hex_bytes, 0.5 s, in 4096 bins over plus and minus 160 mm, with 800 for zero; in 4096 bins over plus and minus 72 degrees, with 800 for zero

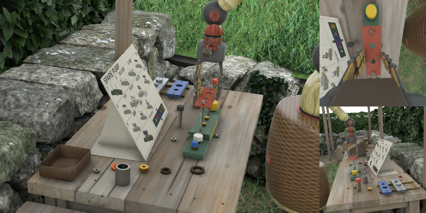R 197 642 1727, 0 100 1, 97 1 -26, 55. Base. Camera 804, 2 38 93, 100 -5 0

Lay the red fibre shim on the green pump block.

80280F902800800800A78800800800
